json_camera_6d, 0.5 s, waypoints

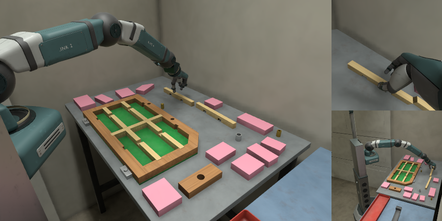R 65 -112 1183, -11 75 65, 81 -31 49, 18, tips 15 24 124, 15 70 125, 7 44 74. Base. Camera 524, -5 -88 -48
{"arm": {"position": [0.065, -0.112, 1.183], "rotation": [-0.569, -0.588, 0.574, 0.814, -0.308, 0.492], "gripper": 0.018, "thumb": [0.015, 0.024, 0.124], "index": [0.015, 0.070, 0.125], "middle": [0.007, 0.044, 0.074]}, "base": [0.000, 0.000, 0.000]}

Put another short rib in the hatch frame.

{"arm": {"position": [0.064, -0.085, 1.197], "rotation": [-0.569, -0.591, 0.572, 0.815, -0.310, 0.490], "gripper": 0.018, "thumb": [0.015, 0.024, 0.124], "index": [0.015, 0.070, 0.125], "middle": [0.007, 0.044, 0.074]}, "base": [0.000, 0.000, 0.000]}
